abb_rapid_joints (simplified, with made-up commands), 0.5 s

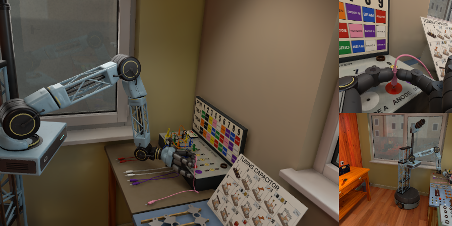R joints -34 64 -4 109 48 -83 87, 819 221 877, 97 -26 2, -26 -97 0, 4, tips 0 -16 158, 30 109 170, 0 11 160, -30 105 171. Torso joints 501. Base. Camera 609 -1118 1631, 4 93 -35, 100 -2 8
MoveAbsJ [-34.3,63.8,-4.1,108.5,47.8,-83.0,86.9], v10, fine, tool0;
g_MoveTo 3.9;
Set_thumb [0.0,-15.7,157.8];
Set_index [30.3,108.8,169.7];
Set_middle [0.0,11.4,160.3];
Set_ring [-30.3,105.1,170.6];
Set_torso [500.6];
Set_base [0.0,0.0,0.0];

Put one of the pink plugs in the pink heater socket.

MoveAbsJ [-34.3,64.5,-4.0,108.2,47.9,-83.3,87.1], v20, fine, tool0;
g_MoveTo 0.0;
Set_thumb [0.0,-3.6,151.0];
Set_index [30.3,110.0,167.9];
Set_middle [0.0,-7.5,148.5];
Set_ring [-30.3,98.6,174.3];
